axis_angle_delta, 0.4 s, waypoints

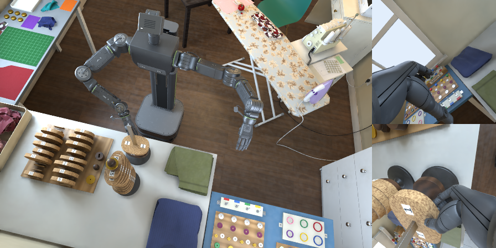R 569 21 168, 71 70 2, 4 -1 -100, 17, tips 13 24 104, 18 54 105, 4 54 105, -10 53 102, -24 49 92. L 504 629 450, 21 1 -98, -98 -5 -21, 81, tips 13 10 103, 18 -89 104, 3 -90 105, -11 -90 102, -24 -88 86. Base. Camera 1025 395 1569, -42 -5 -90, -28 96 8

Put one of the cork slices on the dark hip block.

right position: 0.0 0.0 -3.0; rotation: -0.73 0.69 -0.03 1.5; gripper: 0.2; thumb: 0.0 1.1 -0.4; index: 0.0 -0.7 -0.2; middle: 0.0 -0.3 -0.1; ring: 0.0 -0.1 0.0; little: 0.0 0.1 0.0
left position: 0.0 -0.1 0.0; rotation: 0.20 0.88 0.43 0.5
base: 0.0 0.0 0.0
